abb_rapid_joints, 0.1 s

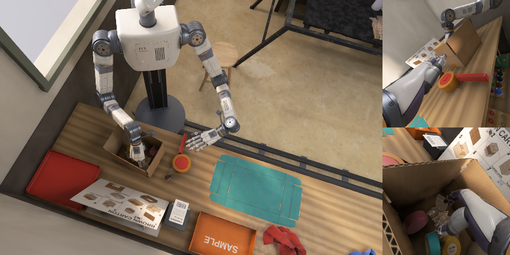R joints 17 15 -26 104 6 -83 38, 540 -138 879, -8 9 -99, 99 -13 -9, 64, tips 15 7 124, 24 86 125, 6 86 125, -10 40 66, -21 39 59. L joints 17 28 -7 86 88 -80 -72, 523 190 918, 10 -41 -91, -21 88 -42, 30, tips 56 -104 74, 27 -144 97, 5 -153 102, -18 -145 97, -40 -123 85. Torso joints 792. Base. Camera 940 -23 2241, -36 13 -92, 19 98 6
T_ROB_R: MoveAbsJ [17.0,15.4,-26.4,103.6,6.3,-83.3,37.7], vmax, fine, tool0;
T_ROB_R: g_MoveTo 64.0;
T_ROB_R: Set_thumb [14.6,7.2,124.4];
T_ROB_R: Set_index [23.9,86.3,125.4];
T_ROB_R: Set_middle [6.5,86.1,125.0];
T_ROB_R: Set_ring [-9.7,39.8,65.8];
T_ROB_R: Set_little [-21.3,39.1,59.4];
T_ROB_L: MoveAbsJ [17.2,27.5,-6.8,85.9,87.7,-79.7,-72.2], vmax, fine, tool0;
T_ROB_L: g_MoveTo 29.7;
T_ROB_L: Set_thumb [55.7,-103.7,74.2];
T_ROB_L: Set_index [26.8,-143.5,96.9];
T_ROB_L: Set_middle [4.6,-153.2,101.7];
T_ROB_L: Set_ring [-17.6,-145.0,97.2];
T_ROB_L: Set_little [-39.8,-123.2,85.3];
Set_torso [792.4];
Set_base [0.0,0.0,0.0];

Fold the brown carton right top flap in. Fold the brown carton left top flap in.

T_ROB_R: MoveAbsJ [18.4,15.6,-27.2,111.6,2.7,-89.0,38.4], vmax, fine, tool0;
T_ROB_R: Set_thumb [14.7,7.5,124.4];
T_ROB_R: Set_index [23.8,86.0,125.4];
T_ROB_R: Set_middle [6.5,86.3,125.0];
T_ROB_R: Set_ring [-9.7,39.8,65.7];
T_ROB_R: Set_little [-21.1,39.1,59.2];
T_ROB_L: g_MoveTo 30.1;
T_ROB_L: Set_thumb [55.5,-103.7,74.3];
T_ROB_L: Set_index [26.8,-142.8,97.5];
T_ROB_L: Set_middle [4.8,-153.8,101.6];
T_ROB_L: Set_ring [-17.9,-145.4,97.1];
T_ROB_L: Set_little [-39.5,-122.4,86.1];
Set_base [0.1,0.2,0.0];
